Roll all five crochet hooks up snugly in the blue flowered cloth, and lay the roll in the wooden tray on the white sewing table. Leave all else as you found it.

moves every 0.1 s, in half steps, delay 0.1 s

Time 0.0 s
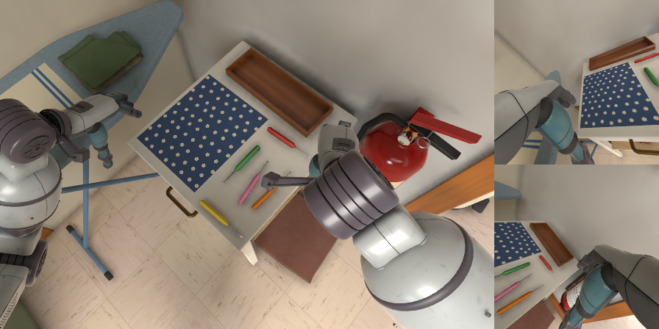C567 R531649310499600500532500595119t521486652i530630654m506630655e597642209 L415664341500600500469500405119t521514652i530370654m506370654e345694271

hold
R500496500 L500496500
R500484500e505474495 L500484500e494482501
R500468500e507452493 L500470500e488464502
R502454500502500500500e507434491 L500454500502500500500e486448500
R500446498e505434493 L500448500e490446503
R500438500e503430495 L500438500e493440509
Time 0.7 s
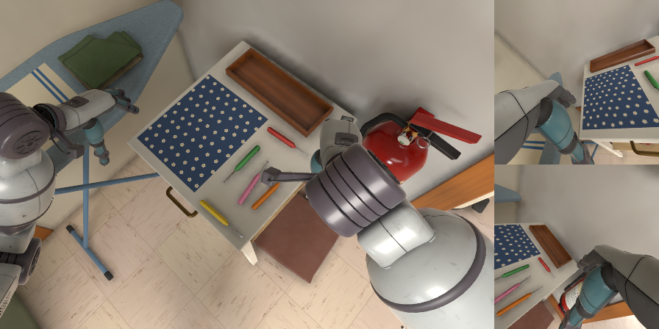C567 R531645310500600500532500595119t521486652i530630654m506630655e598634208 L415660341500600500469500405119t521514652i530370654m506370654e344688272

R500442500e501436496 L500444502e495444505
R500450500e499442494 L500450500e494446499
R500494502e500500502 L502502502
hold
hold
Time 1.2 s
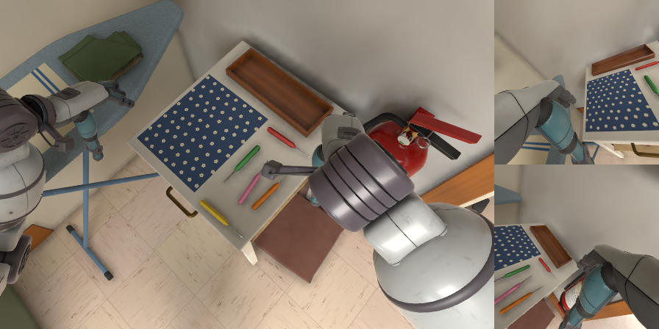C567 R531639310499600499531502595119t521486652i530630654m506630654e598627208 L415652341500600500469500405119t521514652i530370654m506370654e343682272

R498506498 L498500498
hold
B498499499
B491493495
B479485488
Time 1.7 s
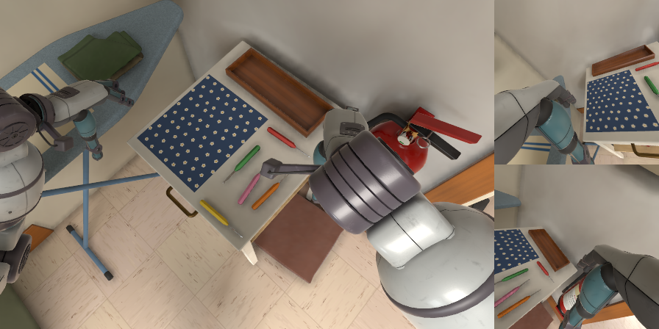C567 R531636310499600501532500595119t521486652i530630654m506630654e598626208 L416652341500600501468501405119t521514652i530370654m506370654e343681273

B466477481
B457472477
B454469475
B457470477
B464475480
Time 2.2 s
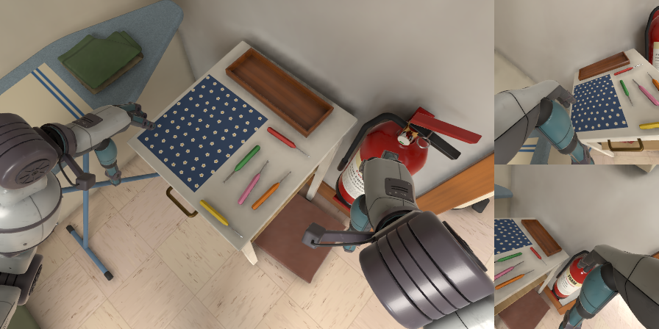C567 R545636284499600501537500593119t521486652i530630654m506630654e605626178 L432651322500600501463501407119t521514652i530370654m506370654e355681259

B475483486
hold
hold
hold
hold
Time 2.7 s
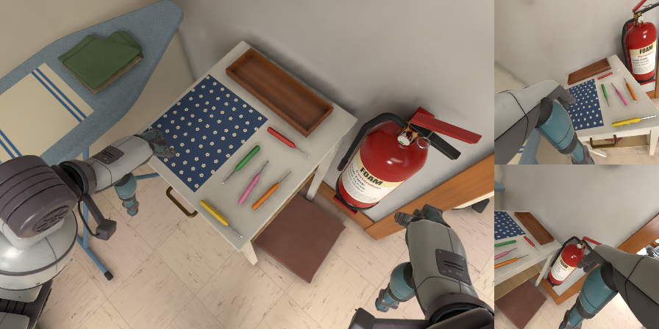C567 R553636266499600501541499591119t521486652i530630654m506630654e610626158 L442651309500600501459501409119t521514652i530370654m506370654e363681249

hold
hold
hold
hold
hold
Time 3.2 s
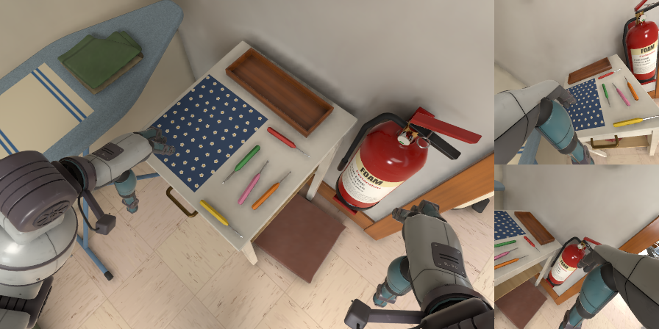C567 R553636267500600501541499591119t521486652i530630654m506630654e609626159 L442651310500600501459501409119t521514652i530370654m506370654e363681250

L505510520500504500500t500497501i500503501m500503500e480488505
L512520539502508500500t500494501i500506501m500507500e465476507
L517534564502512498500t500491501i500509501m500510500e471478508
L522544584502514498500t500490500i500510500m500510500
L526552595503516495500t500490500i500510500m500510500
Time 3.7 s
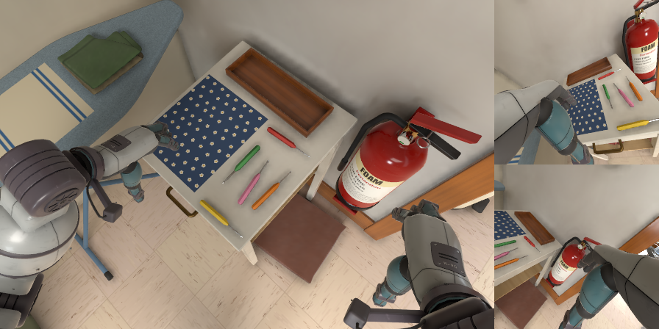C567 R553636267500600501541499591119t521486652i530630654m506630654e609626159 L443655317500600501455501411110t522507653i530377655m506377654e358678251

L528550597503518495500t500490500i500510500m500511500
L528550597505518495500t500489500i500510500m500511500
L528550597506518497500t500494500i500504500m500505500
L526552597506518497500t500495500i500504500m500504500
L526550595506518497500i500501500m500501500
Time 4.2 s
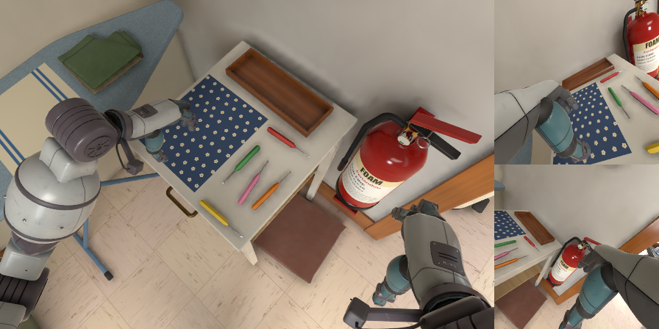C567 R553636267500600501541500591119t521486652i530630654m506630654e609626159 L450668340502600502442503419079t522492653i530392655m506392654e362677255

L522552584506516497500t500492500i500505500m500503500
L518552568506514497500t500499500i500501500m500501500
L513558547504508497500t500496500i500502500m500502500
L508560527t500503500i500499500m500501500
L506560511
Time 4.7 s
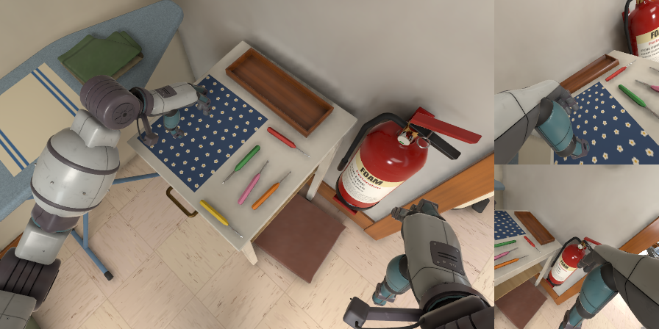C567 R553636267500600501541500591119t521486652i530630654m506630654e609626159 L454680359504600504432506427072t522487653i530395655m506394654e369675259

L503548504
L500528500
L500510500
hold
hold
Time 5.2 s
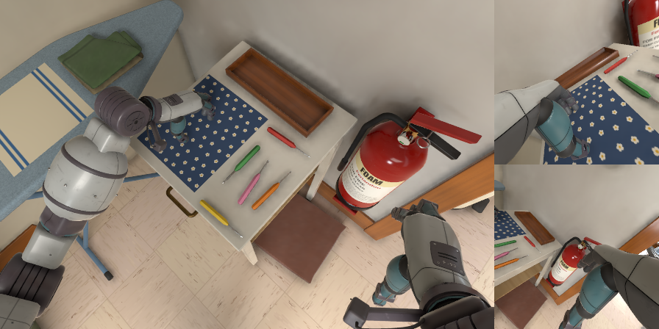C567 R553636267500600501541500591119t521486652i530630654m506630654e609626159 L455690361505600505432507427074t522489653i530395655m506395655e369678256

hold
L500502500
L500506500
L500510500
L500512500
L500512500
L500512500
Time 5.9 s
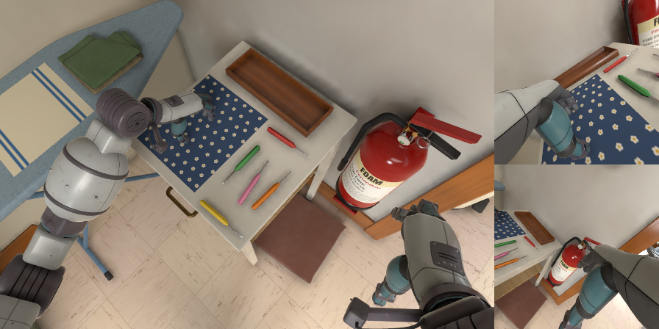C567 R553636267500600501541500591119t521486652i530630654m506630654e609626159 L455692361505600505432507427074t522489653i530395655m506395655e369678256

L500512500
L500512500
L500500500
hold
hold
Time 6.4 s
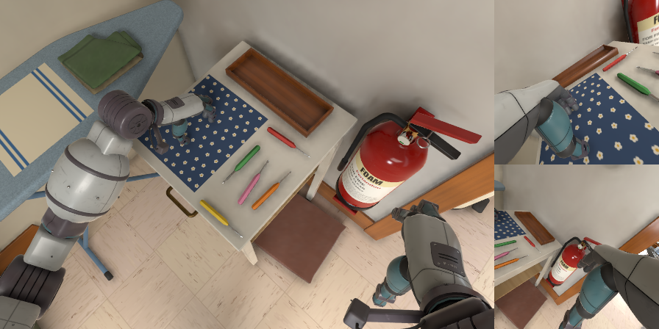C567 R553636267500600501541500591119t521486652i530630654m506630654e609626159 L455693361504600505432506427074t521489653i530395655m506395655e370679256

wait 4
L500502500
L500506500
L500508500
L500508498
L493508491
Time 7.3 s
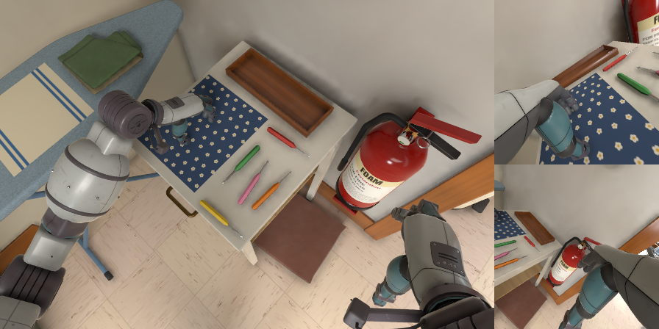C567 R553636267500600501541500591119t521486652i530630654m506630654e609626159 L455693361504600505432507427074t522489653i530395655m506395655e369679255

L483508482
L477508477t500502500
L474508473
L474510473t500504500
L474510473t500505500
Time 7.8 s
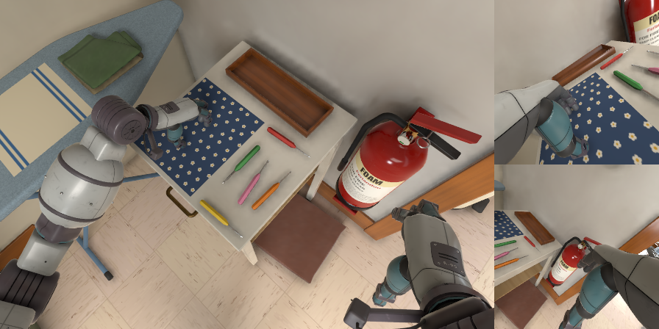C567 R553636267499600501541500591119t521486652i530630654m506630654e609626159 L451693357504600505432507427071t521486653i530395655m506395655e365680253

L476510475
L479510479t500506501
L486510486t500507501
Lt500507500
hold
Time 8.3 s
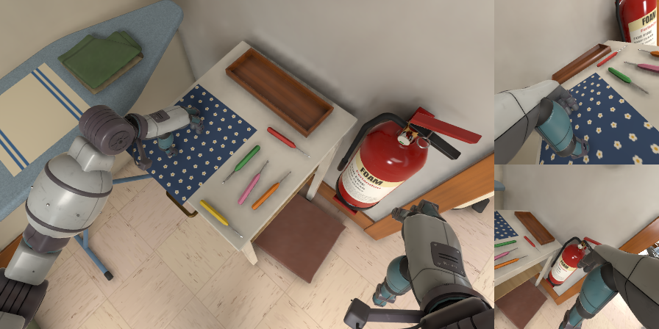C567 R553636267499600501541500591119t521486652i530630654m506630654e609626159 L446693352504600505432507427072t521487653i530395655m506395655e359681248

L498512498t500506500
hold
L498490500
L498472500
L508448497502498498500t500501500m500499500
L521432489500494498500t500497500
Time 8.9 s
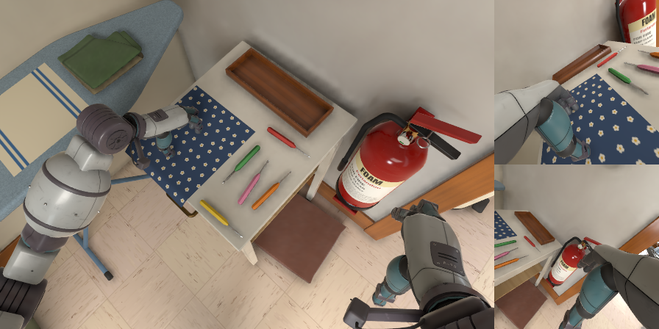C567 R553636267500600501541500591119t521486652i530630654m506630654e609626159 L446691351504600505432506427078t521493654i530395655m506395655e359680249

L531434488500484500500t500499500i500503500m500504500
L529460490500470500500t500496500i500506500m500508500
L527486490500462500500t500493500i500509500m500510500
L529496490500458500500t500490500i500510500m500511500
L535496487500458500500t500490500i500511500m500511500
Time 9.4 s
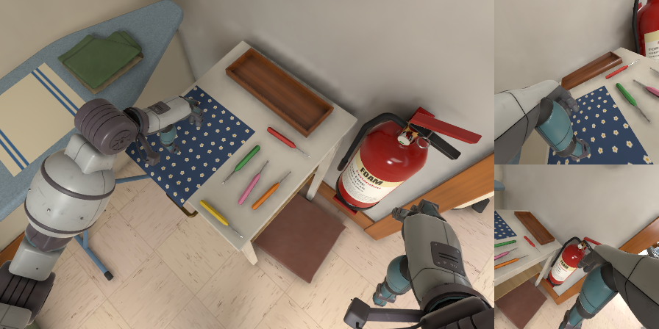C567 R553636267500600501541500591119t521486652i530630654m506630654e609626159 L452679349504600506447507416068t521489654i530401655m506402655e365680252

L540496486500458502500t500490500i500511500m500511500
L540498484500458502500t500490500i500506500m500505500
L542498486500458502500t500490500i500506500m500504500
L542498486500458502500t500500499i500502500m500501500
L542498486500458502500t500494498i500507498m500504499
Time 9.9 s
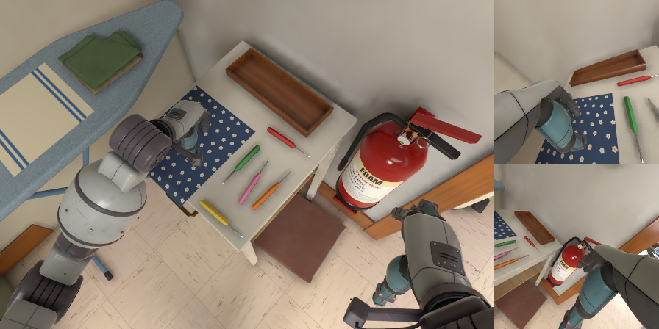C567 R553636267500600501541500591119t521486652i530630654m506630654e609626159 L461679346502600506480507402039t521474654i530414655m506415655e379684253

L540498484500458502500t500498500i500501500m500501500
L542498484500458502500t500496500
L542498486500458502500t500497501
L542500486500460502500t500494499i500504499m500502499
L540498486500458502500t500498500i500500499m499500500
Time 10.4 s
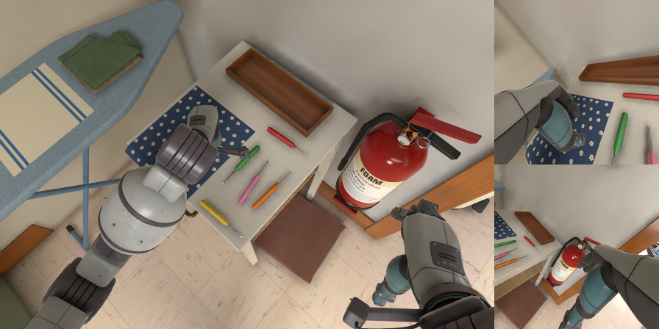C567 R553636267500600501541500591119t521486652i530630654m506630654e609626159 L471678342500600507517506402032t522469653i530417655m506417654e397686253

L542498486500458502500i500499500m500499500
L540498486500460502500
L535498489500466502500e587500484
L531498492500470500500e611512456
L531498490500468500500e638514434
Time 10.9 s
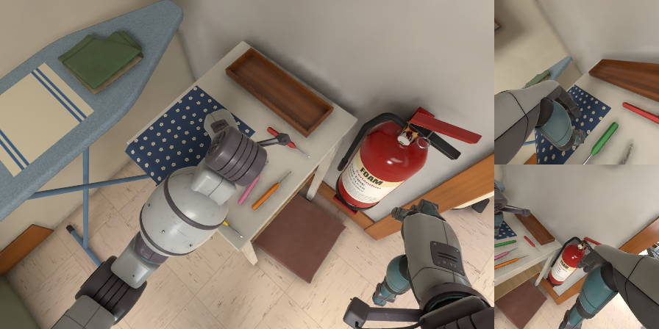C567 R553636267500600501541500591119t521486652i530630654m506630654e609626159 L480677339497600506549507413030t522467653i530417655m506416654e417685253

L537498487500464502500e648502429
L535500487500466502500e627492442
L529500490500474502500e593486459
L516502496500484502500e553490476
L506500499e523494491
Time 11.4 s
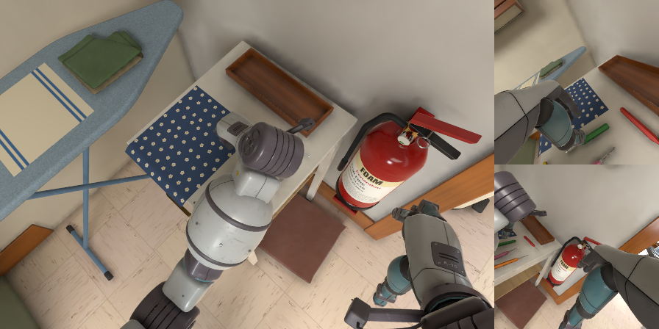C567 R553636267500600501541500591119t521486652i530630654m506630654e609626159 L488677336497600505570506429030t522467653i530417655m506416654e448685239

hold
hold
hold
L504516501498500500500e490502503
L507536505495500497500e479504509
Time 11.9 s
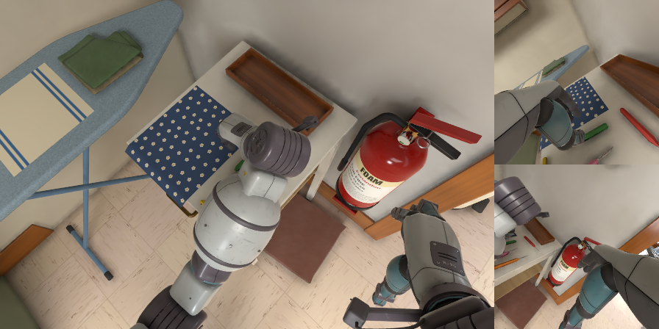C567 R553636267500600501541500591119t521486652i530630654m506630654e609626159 L489677336496600505572506431030t522467653i530417655m506416654e451685238

L507558507e463510513
L505568507495500497500e454512515
L505560503497500496500e454512517
L502542502e460508516
L500528500e469506512
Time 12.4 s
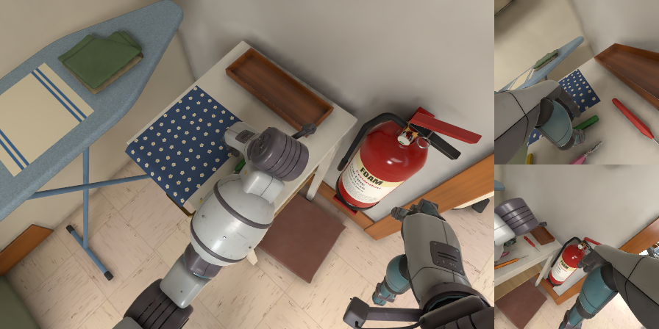C567 R553636267500600501541500591119t521486652i530630654m506630654e609626159 L491691337498600502573503431030t522467653i530417655m506416654e442687241

L500522500e479502507
Le486502504
L500506500
hold
Lt500499500i500502500m500501500
Lt500496500i500505500m500505500
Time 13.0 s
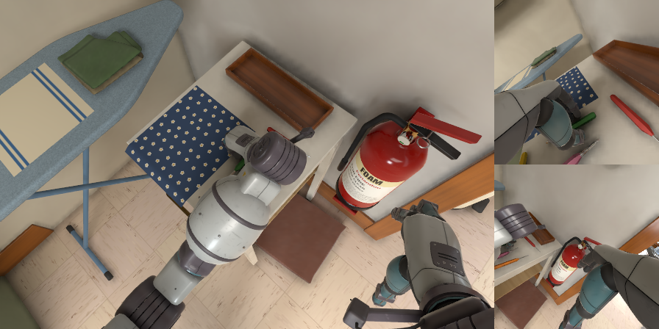C567 R553636267500600501541500591119t521486652i530630654m506630654e609626159 L491694337499600502573502431030t522467653i530417655m506416654e437687243

Li500505500
Lt500496500i500505500m500505500
Lt500495500i500505500m500505500
Lt500495500i500506500m500505500
Lt500495500i500506500m500505500
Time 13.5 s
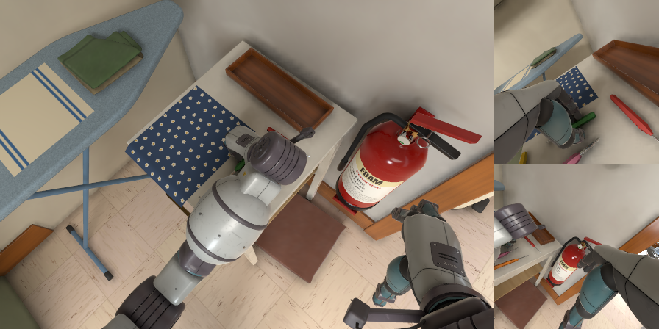C567 R553636267500600501541500591119t521486652i530630654m506630654e609626159 L491694337499600502573502431021t522464653i530423655m506423654e437687243

Lt500494500i500506500m500505500
Lt500494500i500506500m500505500
Lt500493500i500506500m500505500
Lt500497499i500502499m500501500
Lt500493498i500504498m500501499
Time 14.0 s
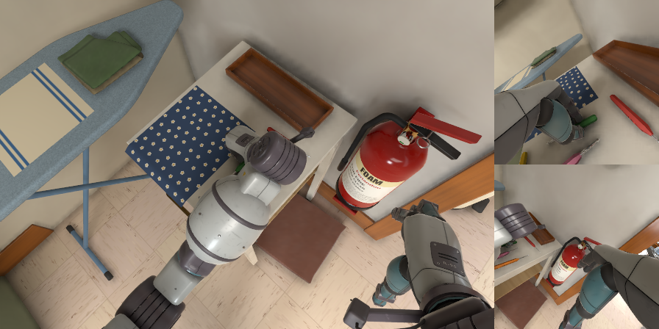C567 R553636267500600501541500591119t521486652i530630654m506630654e609626159 L491694337499600502573502431009t522460654i530431656m506430655e437687243

Lt500491497i500505498
hold
Lm500503499
hold
hold
L498482500e519498491
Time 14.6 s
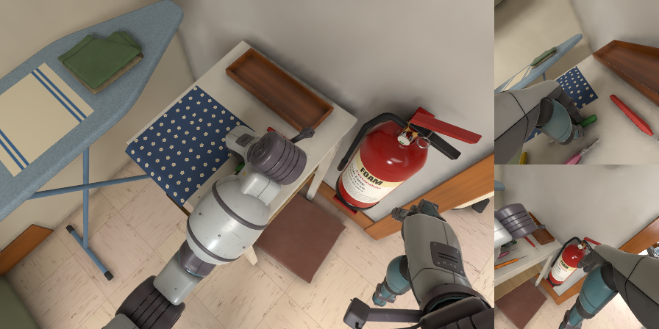C567 R553636267500600501541500591119t521486652i530630654m506630654e609626159 L491694337499600502573502431008t521459654i530432655m506430655e437687243

L498462500500502500500e533494487
L502448500500514500500e512492502
L498450498500526502500e475496522
L484452500500536502500e451502527
L470456504500538500500e446506520
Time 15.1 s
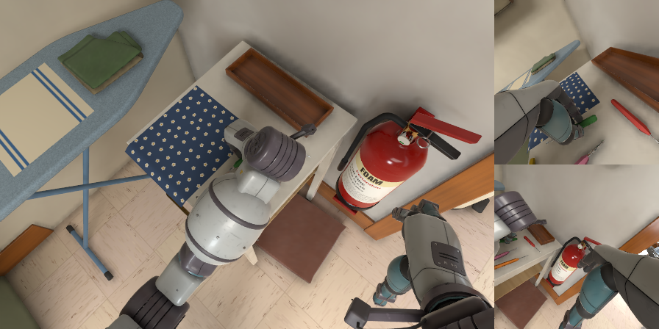C567 R553636267499600501541500591119t521486652i530630654m506630654e609626159 L491686337498600502566502425008t521458654i530432655m506430655e439686243

L464468505500540498500e441512510
L460486504500540500500
L452498505500542500500
L445500508500540500500
L437500509498540498500e410514505
